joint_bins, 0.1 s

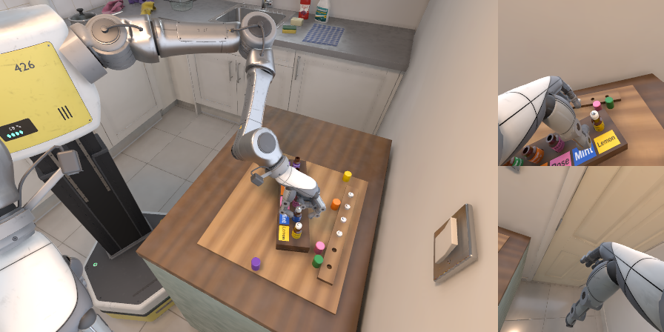R joints 81 37 -47 93 -126 97 -120, 659 -27 328, 0 0 -100, 100 0 0, 104, tips 9 -10 133, 25 112 135, 7 113 135, -11 113 131. L joints 54 79 -85 115 20 -60 127, 646 417 98, 26 -13 -96, -74 -66 -11, 23, tips 15 -22 124, 17 -75 123, 7 -47 80, -11 -44 71. Torso joints 814. Base. Camera 843 67 699, -52 44 -73, 64 77 0

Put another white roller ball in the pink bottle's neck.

129 128 128 128 128 129 128 255 128 128 128 128 128 128 128 128 128 128 128 128 139 124 123 113 145 130 111 57 128 131 128 127 123 130 128 128 129 128 128 128 126 128 128 128
